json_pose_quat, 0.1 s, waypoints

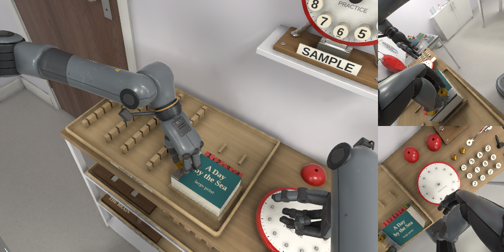R 534 -314 168, -28 81 -52, 16 -50 -85, 45, tips 17 16 123, 26 78 125, 6 78 124, -13 40 66. L 492 -61 116, 0 1 -100, 6 100 1, 17, tips 16 -30 123, 25 -64 124, 6 -62 124, -13 -42 56. Base. Camera 193 -340 727, 50 43 -75, 67 -74 2
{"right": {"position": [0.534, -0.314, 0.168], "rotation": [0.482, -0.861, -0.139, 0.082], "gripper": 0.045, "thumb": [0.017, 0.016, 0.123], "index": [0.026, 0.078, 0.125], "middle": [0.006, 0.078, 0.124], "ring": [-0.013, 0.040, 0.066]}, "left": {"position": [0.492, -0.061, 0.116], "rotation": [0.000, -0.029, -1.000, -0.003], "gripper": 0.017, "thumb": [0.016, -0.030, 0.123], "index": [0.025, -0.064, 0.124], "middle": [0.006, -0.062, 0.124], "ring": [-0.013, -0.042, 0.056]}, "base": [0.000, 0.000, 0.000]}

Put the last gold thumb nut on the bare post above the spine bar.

{"right": {"position": [0.533, -0.314, 0.168], "ring": [-0.013, 0.040, 0.067]}, "left": {"position": [0.490, -0.059, 0.112], "rotation": [-0.006, -0.029, -1.000, 0.010], "gripper": 0.002, "thumb": [0.018, -0.045, 0.119], "index": [0.024, -0.057, 0.122], "middle": [0.006, -0.055, 0.121]}}
